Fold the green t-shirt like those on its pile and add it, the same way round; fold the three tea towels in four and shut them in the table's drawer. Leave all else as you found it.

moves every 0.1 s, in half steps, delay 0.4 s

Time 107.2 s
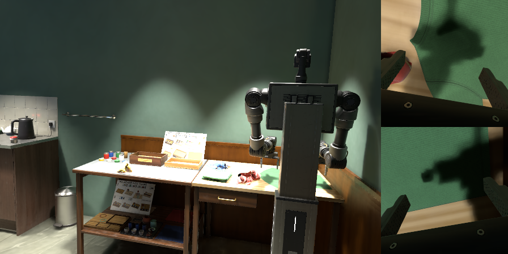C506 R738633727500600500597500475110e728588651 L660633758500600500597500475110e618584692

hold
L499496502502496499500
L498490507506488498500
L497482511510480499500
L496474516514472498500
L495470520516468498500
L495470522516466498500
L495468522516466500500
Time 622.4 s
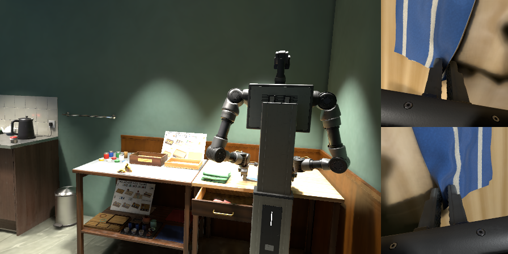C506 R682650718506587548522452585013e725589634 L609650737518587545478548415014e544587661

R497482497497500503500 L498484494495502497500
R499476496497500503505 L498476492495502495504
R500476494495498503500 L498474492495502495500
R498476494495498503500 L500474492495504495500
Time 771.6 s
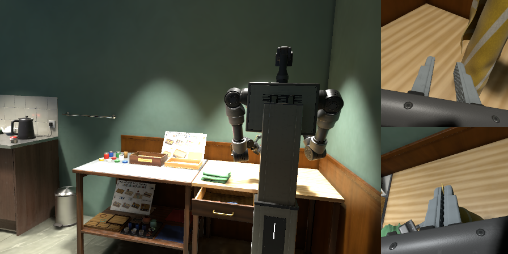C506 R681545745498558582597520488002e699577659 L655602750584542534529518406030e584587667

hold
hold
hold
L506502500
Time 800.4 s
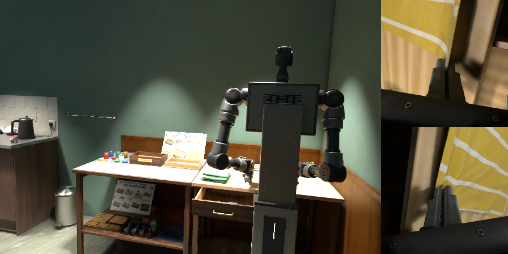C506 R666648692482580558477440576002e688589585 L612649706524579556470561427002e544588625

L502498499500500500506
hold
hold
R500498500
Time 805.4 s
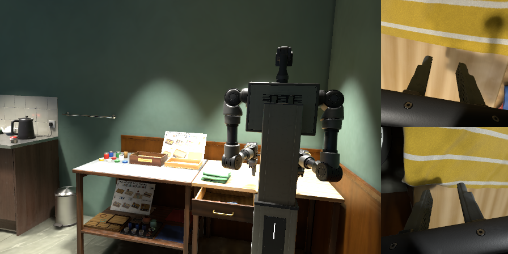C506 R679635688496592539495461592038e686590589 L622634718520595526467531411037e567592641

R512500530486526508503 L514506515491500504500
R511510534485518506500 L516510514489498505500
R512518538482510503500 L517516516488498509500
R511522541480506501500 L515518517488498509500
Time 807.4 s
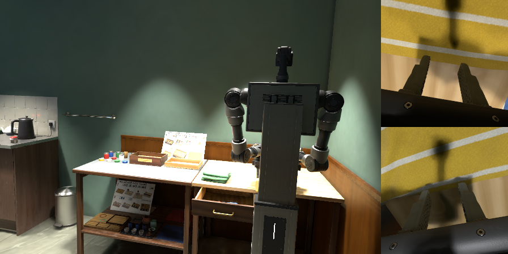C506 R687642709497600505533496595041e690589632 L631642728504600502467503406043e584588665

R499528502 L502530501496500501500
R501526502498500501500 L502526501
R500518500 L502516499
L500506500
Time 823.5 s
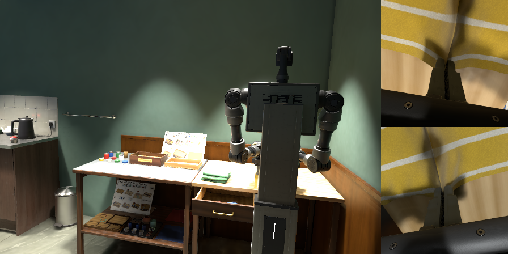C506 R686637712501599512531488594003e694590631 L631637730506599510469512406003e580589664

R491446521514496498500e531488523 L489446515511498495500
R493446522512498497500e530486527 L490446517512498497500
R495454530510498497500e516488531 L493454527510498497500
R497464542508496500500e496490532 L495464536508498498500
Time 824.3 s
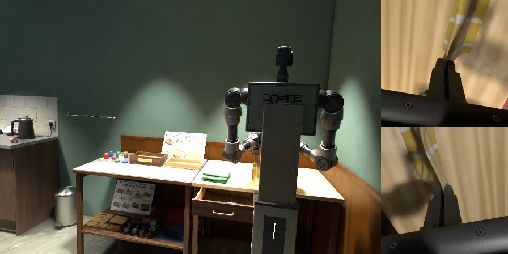C506 R683615720504596529527471592003e707586639 L627614736511596527473529408003e571588669

R500480539 L497480538506498498500
R499486527504498499500 L498484525
R500492515 L499490513
R499496504502500499500
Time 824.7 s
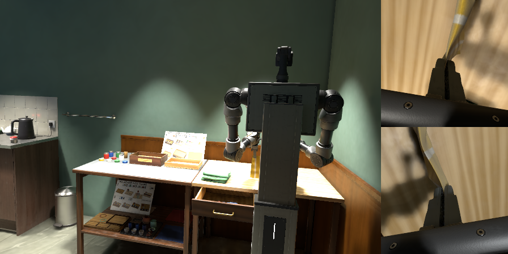C506 R683609729504595532525468591003e703583647 L627609744513594530475533409003e574586674

hold
hold
hold
hold
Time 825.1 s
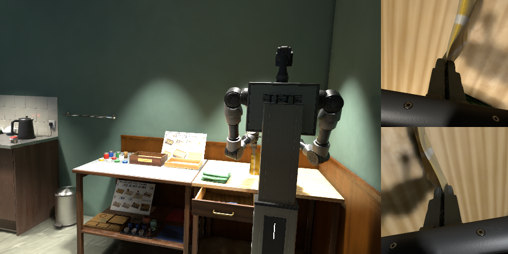C506 R683605737503593536523464591003e700582651 L626605751513593533476536410003e576585677

hold
hold
hold
hold
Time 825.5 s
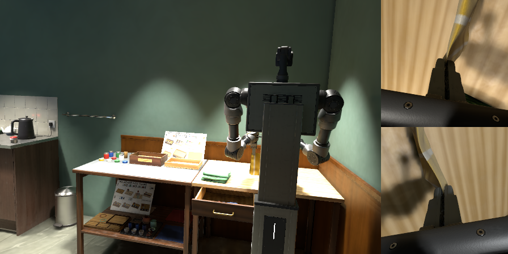C506 R683605737503593536523464590003e700582651 L627605751513593533476536410003e575585677

hold
hold
hold
hold
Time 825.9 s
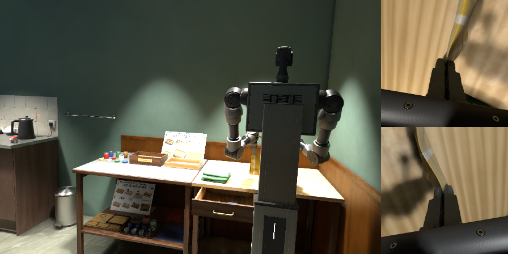C506 R683605737503593536523464590003e700582651 L626605751513593533476536410003e575585677

R501510498 L499510496
R500520494 L497522495
R498532486 L495534487502498499500
R497536480 L492538479
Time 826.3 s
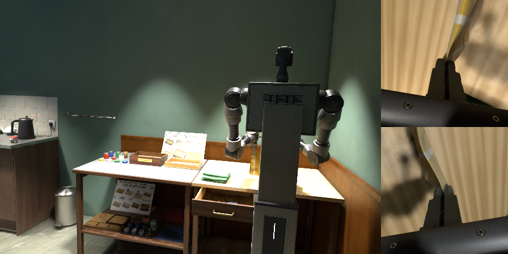C506 R683605737503593536523464590003e700582651 L626605751513593533476536410003e575585677

R495538472502500501500 L491538473503500497500
R492536469504500501500 L492536469
R491534465504500499500 L493534467502500499500
R491536465 L493536465502500499500
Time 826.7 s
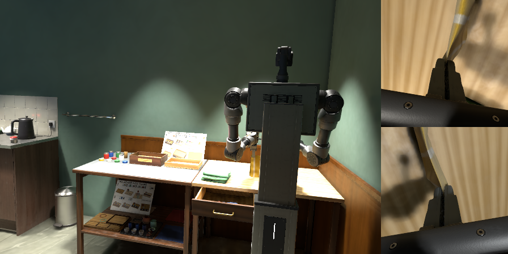C506 R683610735503593536523464590003e699583648 L626610750513593534477536410003e574586675

R491536467502500499500 L491536467504500499500
R491536467504500499500 L491536467
R491534467 L489536468504500499500
R491534467504500499500 L491534467
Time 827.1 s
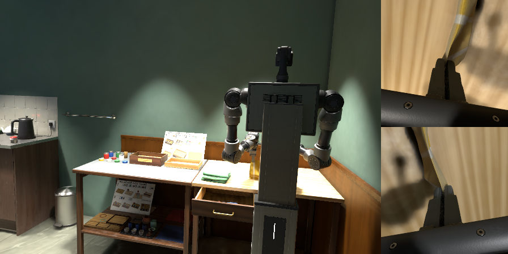C506 R681618728503592538523462590003e697587639 L624618743514592535477538410003e570589667

R491536467 L491534465501500498500
R493536465502500499500e480510454 L491534467501500498500e484506463
R493534465504500499500e478508454 L491536465504500499500e480504464
R491534465e482506453 L491534465e475502469
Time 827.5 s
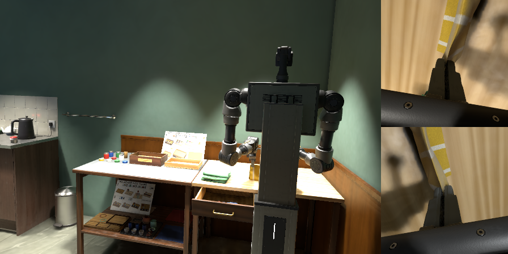C506 R679625722504592540523460589003e697590631 L622626736515592537477540411003e564590660

R491534467504500499500e486504454 L491534465504500499500
R491534467 L491534467
R491534465504500499500 L491534465502500499500
R491534465 L491534465504502499500
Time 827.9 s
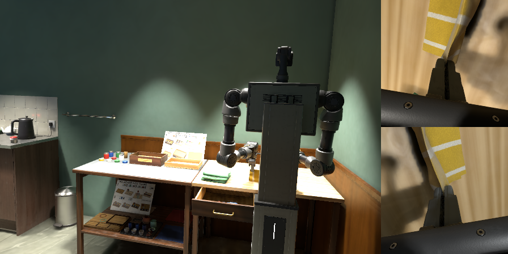C506 R678632716504591542523459588003e693592621 L621632730516591539478541412003e560592653

R490534463504500499500 L491534465
R491532465 L492534463503500497500
R490530461504500501500 L490530461
R492526461 L489526459504500499500
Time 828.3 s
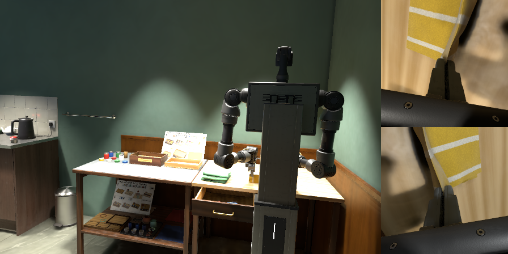C506 R675640708504590544522456587003e690592612 L618640722516590541478544413003e555592647

R491522457504500499500 L489520459504500499500
R489520457504500499500e495496456 L491518459504500499500
R491514465504500499500e492496463 L491514467504502499500
R494510477 L493510475
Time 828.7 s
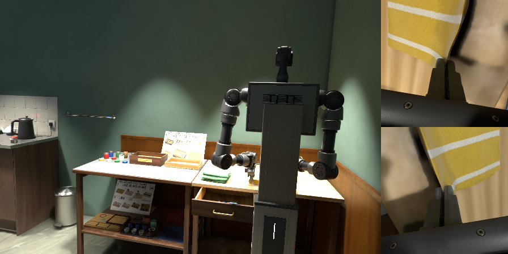C506 R673646700504589546522454586003e688592603 L616646715518589543478546414003e551591640

R497504488 L496506486501500498500
hold
hold
hold
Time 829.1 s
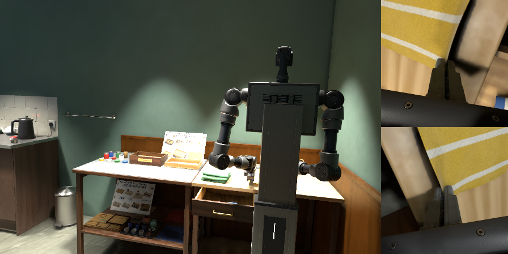C506 R672650692505587548522452585003e687591594 L615650707519587545478548415003e547590635

R500500500
R500500500502500499510 L500498500500500500510
R500498500502498499505 L500498500500500500505
R500496500500498500508 L500496500500500500505
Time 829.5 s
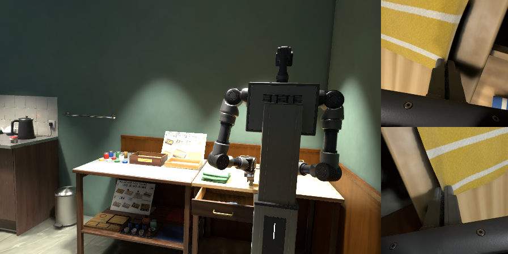C506 R671650692505588548522452585003e687591593 L614650706519587545478549415003e546590634

R500496500 L500496500
R500496500501500502503 L500496500498500501506
R500496500 L499496498
R499492498 L499490496
R498482494498500501500 L498482492498502501500
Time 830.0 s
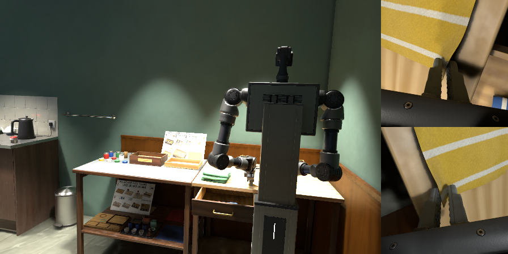C506 R671650691505587549521452585013e687591593 L614650706519587545479549415009e545590634

R497476490497498503504 L498476492498502501504
R497474490 L497474490498502499500
R497476490499498502500 L497474490496500499500
R497476490499500502500 L499474488496500499500e499498496
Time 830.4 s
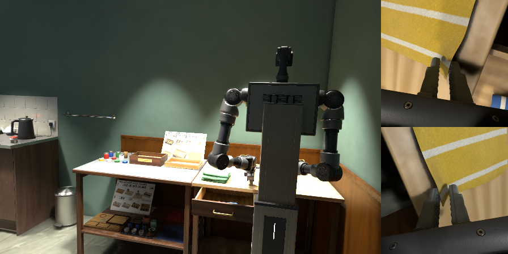C506 R671649692504587549522451585016e688591592 L614649706519587545478548415015e545590634

R502478493499500502505 L507478494495500495508e506500484
R512484499496500501500 L518484504492498486500
R521490503496500499503 L523490510491496480506
R522490505 L525492510490494478500
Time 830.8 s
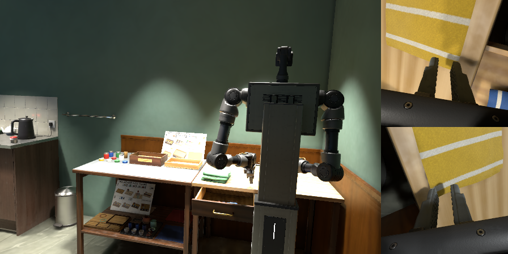C506 R671644690502588548522453586020e689591591 L614644704520588543478547415019e543590634

R521492503498500501503 L527492509490494478505
R521492503 L527490507490496476500
R523492502498502501500 L525490508488496476506
R522490505498502499500 L525492508488496476500
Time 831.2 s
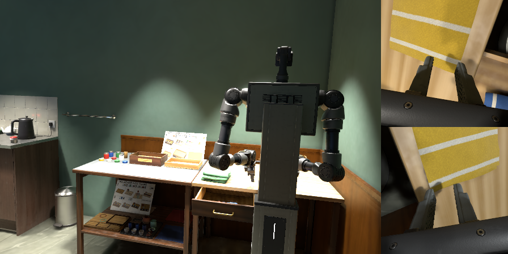C506 R673640689501589546522455587028e691591592 L616640704527588538483543412033e548590627

R520492505498500499500 L527494509488492485500
R518494504 L525498510486482495500
R515494500498500501503 L521500509485474504504
R515492500 L520500507484472508500
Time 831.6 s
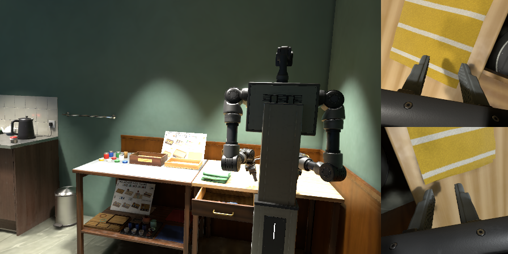C506 R677638689501589545522456587031e692591592 L622638706540586533493538408044e565590620

R515492502498500499500 L519498508484472510503
R513492503 L519500508484470510500
R515494502 L519500508484470508500
R515494500498502501500 L519500508484470508500
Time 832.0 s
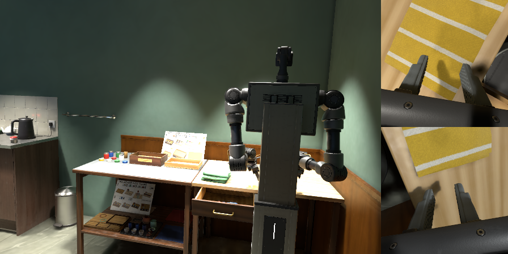C506 R681637690502590543522458588031e694591592 L627637708541586529506529405048e573590623

R515494500 L520500505484472508504
R515492502 L520500505484472508500
R515494500498500499500 L520500507484472508503
R515492502 L519498508484472508500
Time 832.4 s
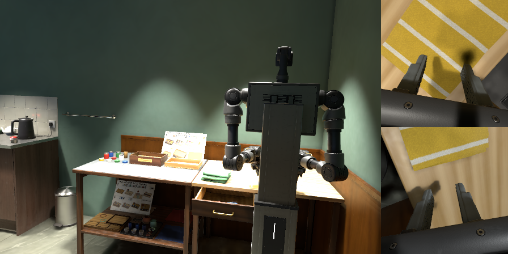C506 R684635691502591542522458588034e695591593 L631637710529592526525519405051e567592634

R515494502 L520498507484472508500
R515494502498500501500 L522498505484470508500
R513494501 L518500506487470507505
R511492501 L516504506494468502500
